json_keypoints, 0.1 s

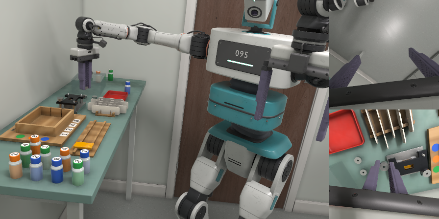R 393 -582 87, 0 0 -100, 96 26 0, 23. L 445 294 229, 0 0 -100, 0 100 0, 128. Base. Camera 1091 481 457, -71 -61 -34, -67 73 9
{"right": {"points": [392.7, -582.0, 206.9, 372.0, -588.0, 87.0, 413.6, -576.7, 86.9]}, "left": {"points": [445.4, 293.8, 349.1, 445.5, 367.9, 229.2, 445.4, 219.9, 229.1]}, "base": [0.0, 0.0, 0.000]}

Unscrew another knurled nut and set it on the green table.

{"right": {"points": [371.5, -588.8, 199.6, 361.1, -586.3, 79.6, 380.6, -591.0, 79.5]}, "left": {"points": [445.2, 293.7, 349.3, 445.3, 367.8, 229.3, 445.2, 219.8, 229.3]}}
